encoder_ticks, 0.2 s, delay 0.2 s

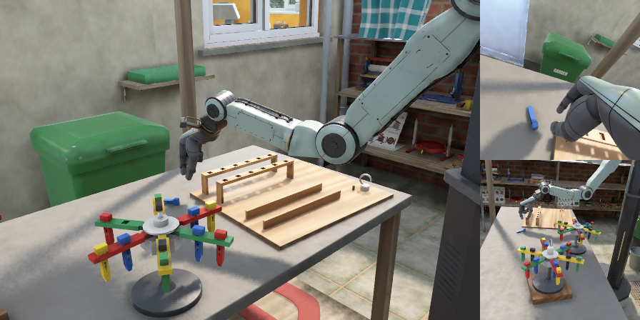R joints -49 32 71 -10 -66 36, 558 552 97, -7 21 -98, 95 32 0, 11, tips 19 34 148, 20 77 151, 8 52 90, -13 48 80. Torso joints 704. Base. Camera -681 539 582, 93 -11 -34, -13 -99 -2
1487,2413,2859,1936,1300,2458,11,19,34,148,20,77,151,8,52,90,-13,48,80,704,0,0,2048

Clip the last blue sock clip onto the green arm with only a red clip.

1450,2390,2861,1842,1319,2717,11,19,35,148,20,77,151,8,53,89,-13,48,80,704,0,0,2048
